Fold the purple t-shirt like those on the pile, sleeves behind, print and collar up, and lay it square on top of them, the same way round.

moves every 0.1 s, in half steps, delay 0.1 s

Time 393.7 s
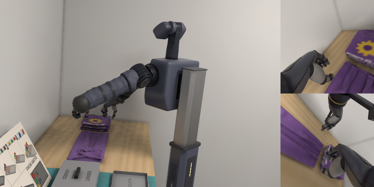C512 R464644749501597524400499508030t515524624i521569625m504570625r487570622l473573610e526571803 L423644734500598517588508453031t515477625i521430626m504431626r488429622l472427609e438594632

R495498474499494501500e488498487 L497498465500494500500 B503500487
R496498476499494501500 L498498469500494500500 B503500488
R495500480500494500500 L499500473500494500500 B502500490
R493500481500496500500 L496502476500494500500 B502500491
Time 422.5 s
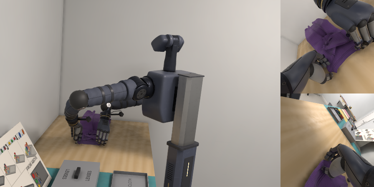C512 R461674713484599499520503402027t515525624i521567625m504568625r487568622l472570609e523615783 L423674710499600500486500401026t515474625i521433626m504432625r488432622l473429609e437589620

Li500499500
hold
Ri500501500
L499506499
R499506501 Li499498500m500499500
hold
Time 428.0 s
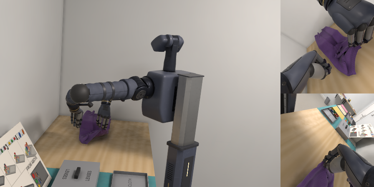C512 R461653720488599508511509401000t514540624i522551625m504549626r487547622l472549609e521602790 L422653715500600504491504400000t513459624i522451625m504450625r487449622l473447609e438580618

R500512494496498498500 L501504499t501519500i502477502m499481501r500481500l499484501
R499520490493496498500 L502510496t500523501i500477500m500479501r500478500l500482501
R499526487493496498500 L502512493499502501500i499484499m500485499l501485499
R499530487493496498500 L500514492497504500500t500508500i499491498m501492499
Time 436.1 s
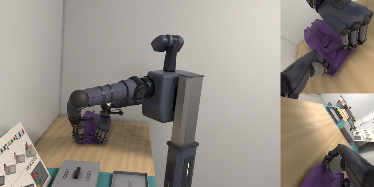C512 R460672713482598499520503402000t514540624i522551625m504549626r487547622l472549609e522614783 L426674711500600500487500401000t514454625i521449626m504451624r487453621l473451609e438588620

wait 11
R499496501 L501502499
R499492501501500499500 L500496497501500499500
R500484503503502497500 L499484499
R501478504503502497500 L497474503503498500500
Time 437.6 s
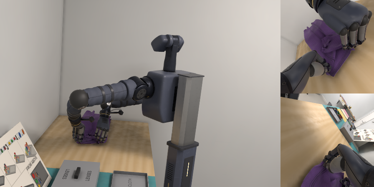C512 R460671713483598500520503402000t514540624i522551625m504549626r487547622l472549609e522614783 L426674710500600500487500401000t514454625i521449626m504451624r487453621l473451609e438587620

R503472506503502497500 L496466504503498500500
R503472506 L496464504
R501472504501502499500 L496466504501498499500
R501472504503504497500 L493468504503498500500
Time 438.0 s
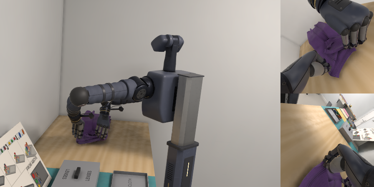C512 R460666714484599502519505402000t514540624i522551625m504549626r487547622l472549609e521610785 L426667711500600502488502401000t514454625i521449626m504451625r487453621l473451609e438584618

R501470504503504497500 L493468504t501503500i500501500m500499501r500496500l500496500
R501474504503504497500 L493470504
R503480503 L496478504500498500500
R501488501500502500500 L496486504t501498499i500502499
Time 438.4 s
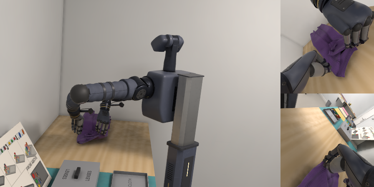C512 R460660716486599504516507401000t514540624i522551625m504549626r487547622l472549609e520607786 L424661712500600503489503401000t514457625i521448626m504451625r487451621l473448609e439580618

R500494500 L499492501t501498499
R500498500 Lt501497499
Lt501497499i499503499
Lt501496499
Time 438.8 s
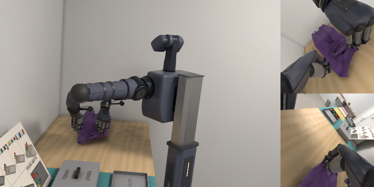C512 R460658716486599504515507401000t514540624i522551625m504549626r487547622l472549609e520606787 L424659712500600503490503401000t515457625i521448626m504450625r487449621l473447609e439580617

hold
hold
Lt500498499i500503499
hold
hold
Lt500497499
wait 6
R500502500 L500500503t500498499i500501500m500499500r500499501l499499500
R500506500 L500502503t500507500i500493500m500493500r500491501l499493501
R500512497499498501500 L501504504t500518501i501485501m500485501r500486501l499484501
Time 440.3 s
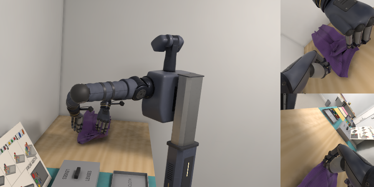C512 R460659716486599504515507401000t514540624i522551625m504549626r487547622l472549609e520607786 L423659712500600503490503401000t514458624i522447626m504449625r487447622l472445609e439580618

R500518497 L501506504t501520500i501482500m500481501r500482500l500483500
R500522497497498503500 L503508506t500517500i500484500m500488500r501489499l501489499
R500522497 L504510504497500500500i499491499m500490499r500491499l501492499
R500522497497498503500 L504512504t500503500i499497499r500495500
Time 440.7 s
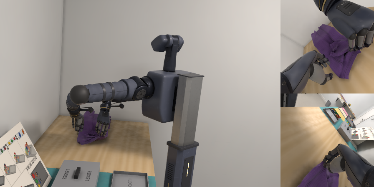C512 R460662715485599503516505401000t514540624i522551625m504549626r487547622l472549609e521609786 L424660713500600503490503401032t515477624i522429626m504432626r488431622l472430609e438582618

R499524496e502508496 L504512507l500496500
R497524497499496501500 L506514506
R497522497 L504516504
R500522497499496501500 L506516503500498500500
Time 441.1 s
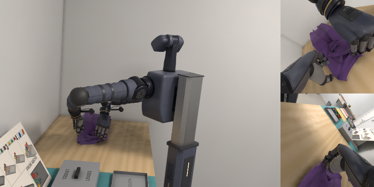C512 R459667714484599501518504402000t514540624i522551625m504549626r487547622l472549609e521611785 L425663714500600502490502401036t515479625i521428625m504427625r487427622l472425609e438584619

R500520497 L507516504
R500514497500498503500 L504512504501498501500
R500510500500498503500 L501508501
L503504500
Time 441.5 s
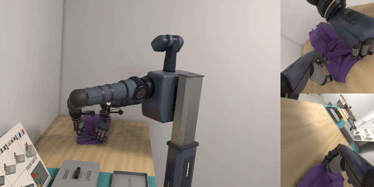C512 R459671713482598500520504402000t514540624i522551625m504549626r487547622l472549609e522613783 L426666715500600502491502400036t515479625i521428625m504427625r487427622l472425609e437587620

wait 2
L500500500
hold
L500504500
L501510501
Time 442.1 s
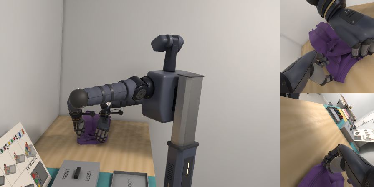C512 R459672714482598500521504402000t514540624i522551625m504549626r487547622l472549609e522614783 L426667715500600502491502400036t515479625i521428625m504427625r487427622l472425609e437587620

L501516501
L501518501501500499500
L501520501
L501520501
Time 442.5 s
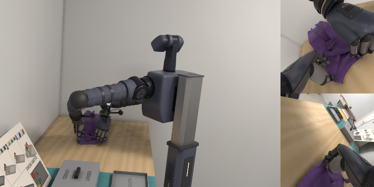C512 R459672714482598500521504402000t514540624i522551625m504549626r487547622l472549609e522614783 L426670716500600503491503400036t515479625i521428625m504427625r487427622l472425609e437589620

L500516503
L500512503
hold
hold
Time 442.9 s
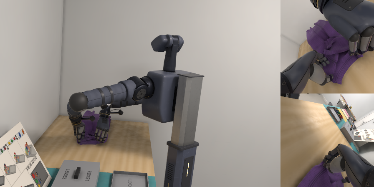C512 R459672714482598500521504402000t514540624i522551625m504549626r487547622l472549609e522614783 L426674716500600503491503400036t515479625i521428625m504427625r487427622l472425609e437591621

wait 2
L501504501
L501506501
L500506500
L500506500
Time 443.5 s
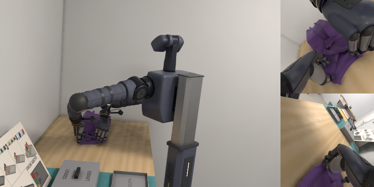C512 R459672714482598500521504402000t514540624i522551625m504549626r487547622l472549609e522614783 L426674716500600503491503400036t515479625i521428625m504427625r487427622l472425609e437592621

Li499499500
hold
Lm500500501
L501506499i500499500
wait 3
L500508500
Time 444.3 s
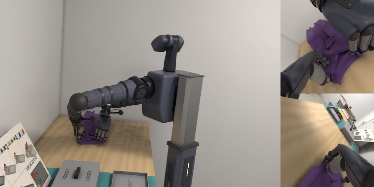C512 R459671714482598500521504402000t514540624i522551625m504549626r487547622l472549609e522614783 L426674716500600503491503400036t515479624i521428625m504428625r487427622l472425609e437592621

Lm499499500
Lt501500500
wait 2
L500506500t500495500i500504500m500505500r500506500l500505500
hold
Li500504500r500506500l500505500
L501506499t500495500i500504500m501505500r500506500l500505500
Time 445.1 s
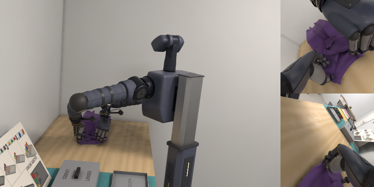C512 R459672714482598500521504402000t514540624i522551625m504549626r487547622l472549609e522614783 L426674716500600503491503400032t515477624i521430625m503430625r487431622l472429609e437592622

Lt500495500i500504500m501505500r500506500l500505500
Lt500495500i500505500m500505500r500506500l500505500
Lt500494500i500505500m500505500r500506500l500506500
Lt500494500i500505500m500505500r500506500l500506500
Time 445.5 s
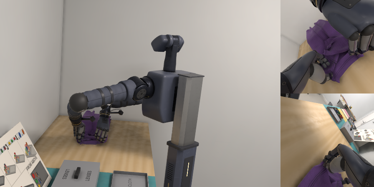C512 R459672714482598500521504402000t514540624i522551625m504549626r487547622l472549609e522614783 L426674716500600503491503400023t515473625i521435625m504435625r487439622l472435609e437592622

Lt501494500i500505500m500505500r500506500l500506500
Lt501493500i500506500m500506500r500506500l501506500
Lt500493500i500506500m500506500r500506500l501506500
Lt500492499i500507499m500506499r500506499l500506500
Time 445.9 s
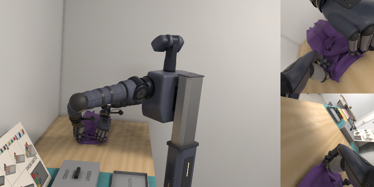C512 R459671714482598500521504402000t514540624i522551625m504549626r487547622l472549609e522614783 L426674716500600503491503400015t515469625i521439626m504439626r487445622l472441609e437592622

Lt500491499i500508499m500507499r500506499l500506500
Lt500490499i500507499m500507499l500506500
Lt500493499i500506499
L500508497500500500500t500497499i500507499m500506499
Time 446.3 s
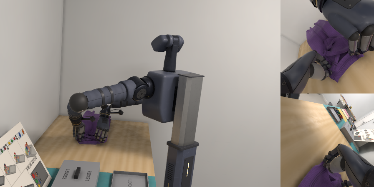C512 R459672714482598500521504402000t514540624i522551625m504549626r487547622l472549609e522614783 L426674716500600503491503400004t515464626i521445626m504445626r487452621l472449610e437592621

Lm500502499
L500508497i500507498
Lt501489497i500504498m501503498
L500506497t502481494i499507497m501505498
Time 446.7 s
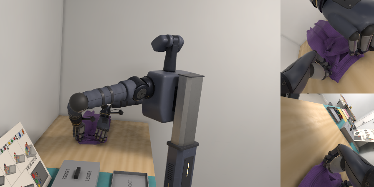C512 R459671714482598500521504402000t514540624i522551625m504549626r487547622l472549609e522614783 L426674716500600504491504400003t515465626i521448626m504447626r487453621l472451610e437592621

Lt502474491i498511495m501507497
Lt502475490
L500508497i499513495
hold
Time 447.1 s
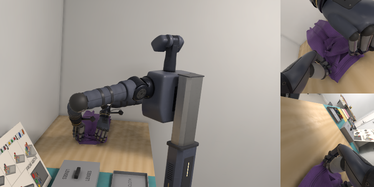C512 R459671714482598500521504402000t514540624i522551625m504549626r487547622l472549609e522614783 L426674716500600504491504400000t515461625i522447626m504447626r487453621l472451609e437592621

L500506497
Lt503477491
hold
hold
L500508497
hold
hold
hold
hold
L502506496
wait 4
L501508499
hold
hold
hold
R500498500 L500504497
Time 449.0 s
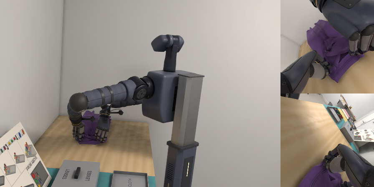C512 R459672714482598500521504402000t514540624i522551625m504549626r487547622l472549609e522614783 L426674716500600504491504400000t515461625i522447626m504447626r487453621l472451609e437592621

R500496500 L500502497
R499490501500500497500 L501496499
R499486501500502497500 L501488499
R500482503501502499500 L501482499
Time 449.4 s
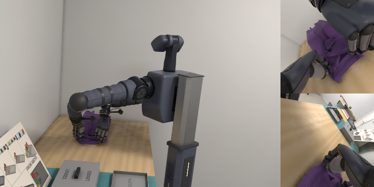C512 R459670714483599500520503402000t514540624i522551625m504549626r487547622l472549609e522613783 L426673716500600503491503400000t515460625i522447626m504447626r487453621l472451609e437592621

R501480504501502499500 L500478500
R500480503500502497500 L500476503
R500480503500502497500 L500476503
R500480503501502499500 L500476503
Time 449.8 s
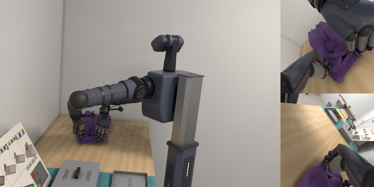C512 R459666714485599501519504402000t514540624i522551625m504549626r487547622l472549609e521611784 L426669716500600503491503400000t515460625i522447626m504447626r487453621l472451609e437589621

R501480504503502497500 L499476501500498500500
R501480504503504497500 L500476503
R501480501503504500500 L500478503
R500482503 L497480503501498499500
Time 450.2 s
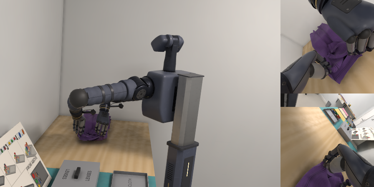C512 R459662715486599503517505402000t514540624i522551625m504549626r487547622l472549609e520609785 L426663717500600503492503400000t515460625i522447626m504447626r487453621l472451609e437586620

R500484503501502499500 L497482503
R500488503501502499500 L497488503
R501492501 L499492501
hold
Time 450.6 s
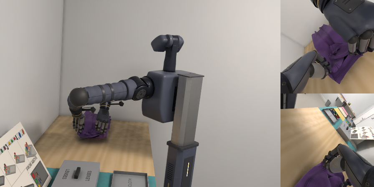C512 R459659716486599504515506401000t514540624i522551625m504549626r487547622l472549609e520607786 L425660717500600504493504400000t515460625i522447626m504447626r487453621l472451609e438585619

L501498501501500501500
hold
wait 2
R500498500 L500498500
R500492500501502499500e497488503 L500492500
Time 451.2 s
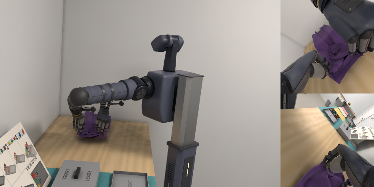C512 R460658716486599504515506401000t514540624i522551625m504549626r487547622l472549609e520607786 L425660718500600505493505400000t515460625i522447626m504447626r487453621l472451609e438585619

R500484503 L501484501
R501478504503502500500 L500478503501498499500
R501472507503504500500 L500470506503498500500
R500466508504506499500 L498464507
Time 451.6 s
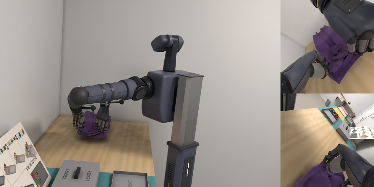C512 R460656716487599506514508401000t514540624i522551625m504549626r487547622l472549609e520604787 L426657718500600505494505400000t515460625i522447626m504447626r487453621l472451609e438583619

R500458511504506499500 L498458510503498500500
R501452513506506497500 L500452514
R500446520507508499500 L500446517503498500500
R501444524507510499500e500454517 L498442521504496499500
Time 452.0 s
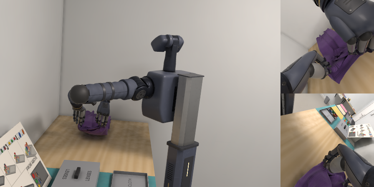C512 R460647719488599510510511401000t514540624i522551625m504549626r487547622l472549609e519599789 L425648720500600507495507400000t515460625i522447626m504447626r487453621l472451609e438581618

R502442528509510497500e501434521 L498440527504494499500
R501440533509510497500e502430520 L498440530504494502500
R499442537510510499500e505442517 L498444532504496502500
R499444540511510497500e505446514 L498444538504494499500
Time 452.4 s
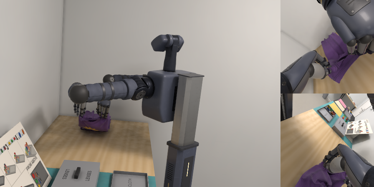C512 R460634725490598516503517401000t514540624i522551625m504549626r487547622l472549609e519586793 L425636726500599510498510401000t515460625i522447626m504447626r487453621l472451609e437581619

R497448547511512497500 L496448545504494499500
R497448552511512497500e517434517 L496450548503494500500
R496452556511510497500e517436517 L496452554503492500500e473538556
R497458558511510497500 L497460555501492499500
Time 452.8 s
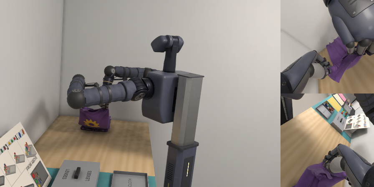C512 R460623735493597525495525403000t514540624i522551625m504549626r487547622l472549609e521574796 L424624735500599513503513401000t515460625i522447626m504447626r487453621l472451609e433590627

R499464559510510499500 L497466558501492499500
R497470564510510499500 L499472562500492500500
R494472566511510500500 L496472568500492500500
R496476568510512502500 L496476571500492500500
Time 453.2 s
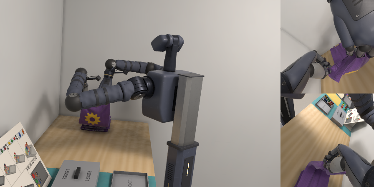C512 R459615748497594533488532406000t514540624i522551625m504549626r487547622l472549609e525567800 L423616747500599514509514401000t514460625i522447626m504447626r487453621l472451609e428598642

R498484568510510502500 L497484569500494500500
R498490571508510500500 L498490568500494500500
R497502569507508502500 L498502568500494500500
R497512569506506503500 L497510566499494501500
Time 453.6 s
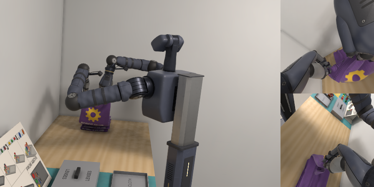C512 R459611764499592539481538410000t514540624i522551625m504549626r487547622l472549609e529564804 L423613762500599513514513402000t514460625i522447626m504447626r487453621l472451609e424602660

R497522569506506503500 L498520565496494501500
R498526568506506503500 L498524565494494500500
R498530565506506503500 L497528561496496498500
R499532559504506504500 L499532557496496498500
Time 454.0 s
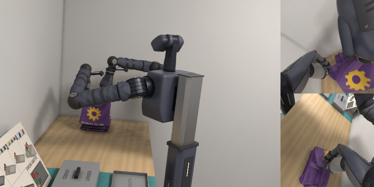C512 R458615779499590543475542412000t514540624i522551625m504549626r487547622l472549609e534567808 L422616776500599510518510402000t514460625i522447626m504447626r487453621l472451609e424604675

R497534555 L499534551496496501500
R497536549501504501500 L497536547496496501500
R499538542501504501500 L499536540497496500500
R499538537503504503500 L499534534497496500500
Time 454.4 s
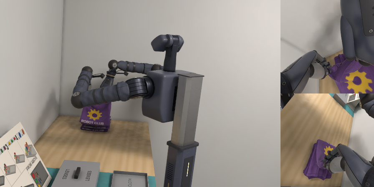C512 R458622791499589545472543414000t514540624i522551625m504549626r487547622l472549609e537571812 L422624788500600506521506402000t514460625i522447626m504447626r487453621l472451609e427605686

R498536530 L498532527497496500500
R499530523 L499528523
R500524517 L500524517499498501500
R500518514501502501500e506502503 L500520511
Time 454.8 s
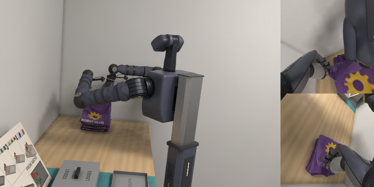C512 R457630798499589546470543415000t514540624i522551625m504549626r487547622l472549609e539577813 L421632795500600504524504403000t514460625i522447626m504447626r487453621l472451609e429608693

R500512508 L501512510e500498506
R501506504 L500508506500498500500
R500504503
hold
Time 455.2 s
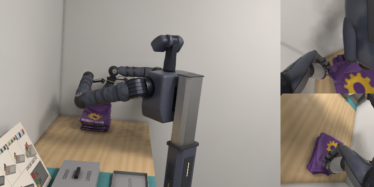C512 R457633800499589546469543416000t514540624i522551625m504549626r487547622l472549609e539576813 L421634796500600503525503403000t514460625i522447626m504447626r487453621l472451609e429608694

hold
hold
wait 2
R501502501499500501500 L500502503
R500506506 L501506507
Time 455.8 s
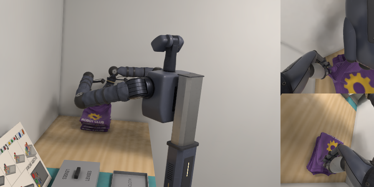C512 R457633800498589546469543416000t514540624i522551625m504549626r487547622l472549609e539576813 L421634796500600504525503403000t514460625i522447626m504447626r487453621l472451609e429608694

R501512513 L501512513
R501516518 L498516518
R501522524499502499500 L498520521497500500500
R501526524497502500500 L499522523
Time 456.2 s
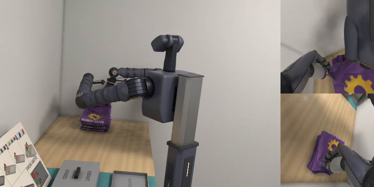C512 R457636803498589546468543415000t514540624i522551625m504549626r487547622l472549609e540578814 L421637799500600503525503403000t514460625i522447626m504447626r487453621l472451609e430608696

R501526524499502501500 L499522523499498501500
R501524524 L501524521
R501526521 L501524521500498500500
R501526521501502501500 L500526520497498500500
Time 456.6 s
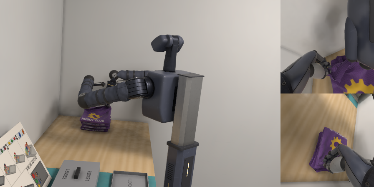C512 R457642808498590544467542415000t514540624i522551625m504549626r487547622l472549609e541582814 L421642804500600502526502403000t514460625i522447626m504447626r487453621l472451609e433609701

R500524520 L500524517
R501524518 L501522516500498500500
R500516511 L503516511500498500500
R500510506 L501510507
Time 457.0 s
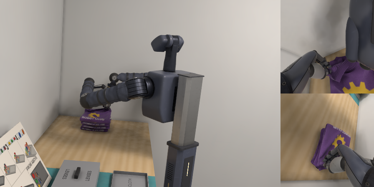C512 R457647812498589545466542416000t514540624i522551625m504549626r487547622l472549609e541585814 L421648808500600500527500404000t514460625i522447626m504447626r487453621l472451609e435610705

hold
hold
hold
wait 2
R500500503499502501500 L500502503
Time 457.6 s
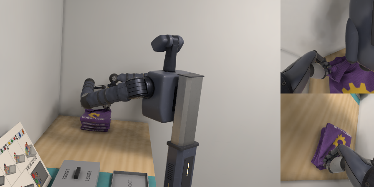C512 R457648813498589545466542416000t514540624i522551625m504549626r487547622l472549609e541586814 L421648808500600500527500404000t514460625i522447626m504447626r487453621l472451609e436611706

R500502506 L500502506
R501504510 L500502511500498500500
R501504510 L500502514
R501504513501502501500 L501502516
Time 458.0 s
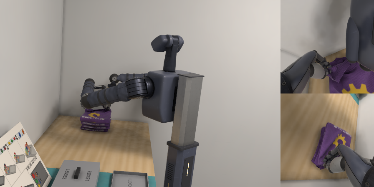C512 R457648814498590544465541416000t514540624i522551625m504549626r487547622l472549609e541586814 L421649810500600500528500404000t514460625i522447626m504447626r487453621l472451609e437610707

R501504513 L500502517
R501504513 L500504517500498500500
R500504511500502500500 L500504514
R498502510 L500502511
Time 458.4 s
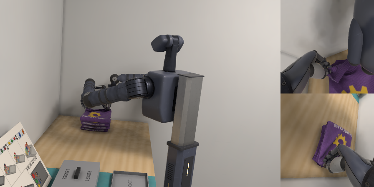C512 R457649817498589545464541416000t514540624i522551625m504549626r487547622l472549609e542587814 L421650813500600500529500404000t514460625i522447626m504447626r487453621l472451609e439610711

R500500506 L500502508
R500500503
hold
hold
